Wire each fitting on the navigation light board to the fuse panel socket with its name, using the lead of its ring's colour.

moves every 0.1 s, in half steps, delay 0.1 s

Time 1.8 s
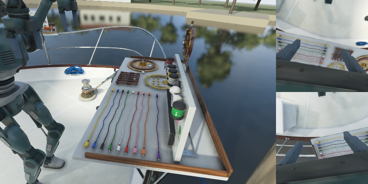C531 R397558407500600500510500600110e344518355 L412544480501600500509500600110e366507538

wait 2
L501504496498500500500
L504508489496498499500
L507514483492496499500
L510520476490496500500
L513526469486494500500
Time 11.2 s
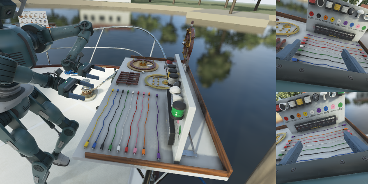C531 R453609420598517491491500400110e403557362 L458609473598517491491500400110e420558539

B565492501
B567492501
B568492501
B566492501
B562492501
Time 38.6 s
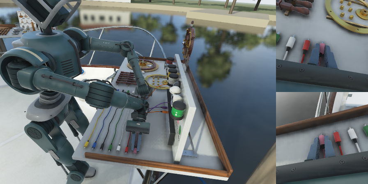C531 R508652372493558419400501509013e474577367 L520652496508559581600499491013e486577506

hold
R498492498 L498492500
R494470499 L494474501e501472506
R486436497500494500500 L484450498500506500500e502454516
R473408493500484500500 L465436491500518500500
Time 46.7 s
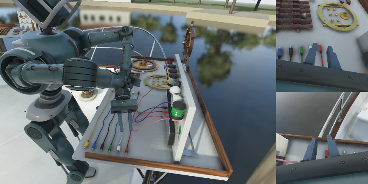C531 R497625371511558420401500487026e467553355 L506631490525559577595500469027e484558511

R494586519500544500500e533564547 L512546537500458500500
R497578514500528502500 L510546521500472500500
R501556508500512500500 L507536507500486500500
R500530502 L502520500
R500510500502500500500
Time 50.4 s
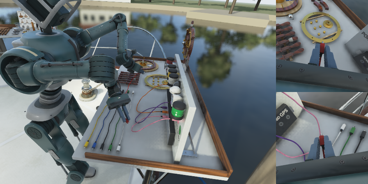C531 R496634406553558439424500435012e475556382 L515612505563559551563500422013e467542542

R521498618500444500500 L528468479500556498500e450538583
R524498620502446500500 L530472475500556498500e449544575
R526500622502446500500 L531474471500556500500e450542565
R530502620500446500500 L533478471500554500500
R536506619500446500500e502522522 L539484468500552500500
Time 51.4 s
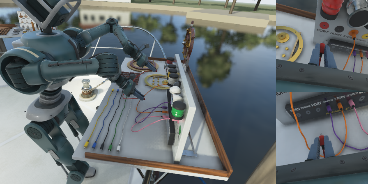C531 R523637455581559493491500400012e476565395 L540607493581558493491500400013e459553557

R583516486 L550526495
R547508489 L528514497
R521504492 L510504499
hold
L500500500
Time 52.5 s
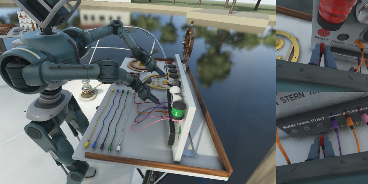C531 R541640453581559493491501400012e476570395 L551612492581558493491500400013e464554552

R528502495e502518496 L528502497
R524500498e500514500 L524500496
R522498498 L522498498
R522500498 L522500498
R522502498 L522502498
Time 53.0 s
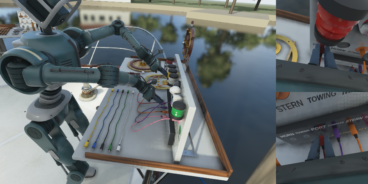C531 R547640452580559493491501400012e476573394 L558612491581558493491500400013e467554549

R524500496 L524500498
R528500495 L528500497
R532502495 L530502497
R530502495 L530502497
R530500495 L530500497
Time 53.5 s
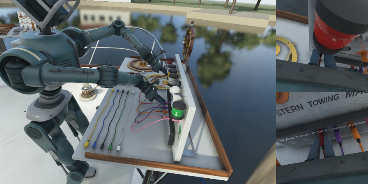C531 R549640452580560493490501400012e476574396 L560612491580559493491500400013e469554546

R528500495 L528500497
R518500496 L518500498
R508500497 L508500499
R502500498500500496500 L502500500
R498500498 L498500500
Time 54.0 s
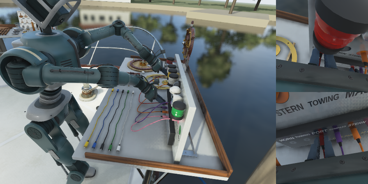C531 R549640452580559493491501400012e476574395 L560612491581559493491500400013e468554548

R498500498 L496500498
R498500498
hold
hold
R496500498500500500514 L496500500500502502514
hold
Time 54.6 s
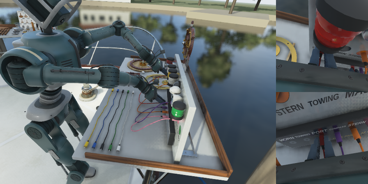C531 R549640452581559493491501400012e476574395 L560612491581558493491500400013e468555548

L498498500500500500500
hold
R490500503 L492498501
R470496505 L478494502
R440490508 L454486504
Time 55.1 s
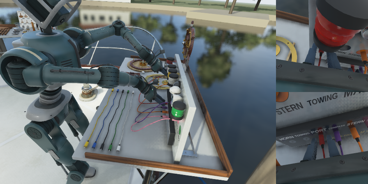C531 R547640452581559493491501400026e476573394 L558612491581558492490500400027e467554549

R407486511 L430478507
R385484513e500468496 L417472510
R379482514 L413472510
R382482507500504500500 L413476510500498500500e453492539
R387482497500508502500 L413478512500494500500
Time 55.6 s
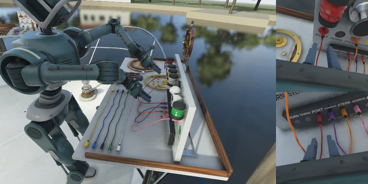C531 R520636454581559493491501400026e476567393 L539606493581558492490500400027e455553560

R406484467500518502500 L425486517500482500500
R436486424500534500500 L444498525500466500500
R464490393498546500500 L462510528500454502500
R473494382498552500500e500498460 L471516529500448502500
R475494382498554500500e497476466 L472520527500446502500e550486453
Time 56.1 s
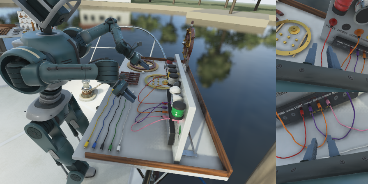C531 R502633438576559473465501406026e476566386 L523605499580559513517500401027e456552559

R477494384500554500500e495458472 L470520525500446500500e551488447
R477494386500556500500e493456471 L472524521502446500500
R477498386498556502500e491464469 L471526517502446500500
R478500394498554502500e491470467 L471528511500448502500
R478500398500556500500e490476463 L469530507500446502500
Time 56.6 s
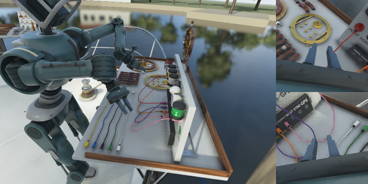C531 R496632408554559440426500433026e474556378 L515611504564558550561500421027e469552545

R479502406500556500500e492492457 L468534501500446500500e544506432
R480504414498554500500 L469540493500448500500e541498422
R478510420498554502500 L468544485500446500500e537494420
R479514428500554502500 L466552479500446502500e534504414
R484520437500550500500 L467564473500448502500e530516417
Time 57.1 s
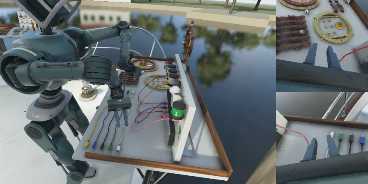C531 R491633384519559421403500477026e472557366 L506621503533559574591500459027e480553525

R487532447500548500500 L471580469500452500500e529544425
R490536463498538500500 L477582472500462500500e523560444
R496532480498520500500 L488568483500478500500
R499522494500508500500 L495542494
R500510498 L500518500
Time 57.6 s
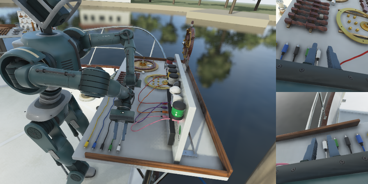C531 R489641374493558419400500509026e472564361 L501639496507558581600500491027e485565512

L500504500498500500500
hold
hold
R500516498 L500516504
R500534496 L501534506
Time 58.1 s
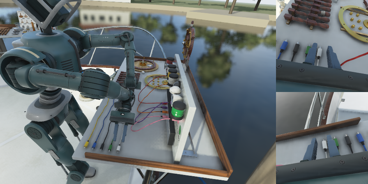C531 R489642374492559420400500510026e472565361 L501641496507559580600500491027e485566512

R499542494 L501542506
R500538496 L500538504
R498532498 L500530502
R500524500 L500524502
R500516500 L500516500
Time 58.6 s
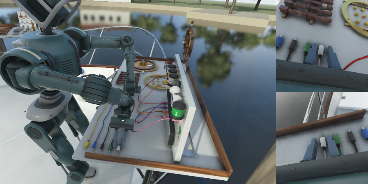C531 R489651373492559419400500510026e473571363 L501650497507559581600500491027e485572511

R500510500 L500512500
R500506500 L500506500
hold
hold
R500504500500500500473 L500502500500498500473
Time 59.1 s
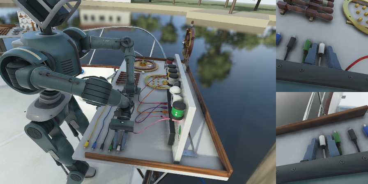C531 R489653373492558419400500510026e473572363 L501652497508559581600500491026e486573510

hold
L500502500500500502500
R498504498502500502500
R498504498
hold
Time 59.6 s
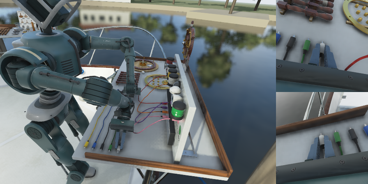C531 R489653373493558419400500509012e473572363 L501652497507559581600500491012e486573510

R498494498 L498490502
R498476498 L498468500
R498456500500492500500e497462492 L502434496500508498500e497448510
R496448502500480498500 L505404489500522498500e493424513
R498450504500466500500 L510392479500534500500e489416511
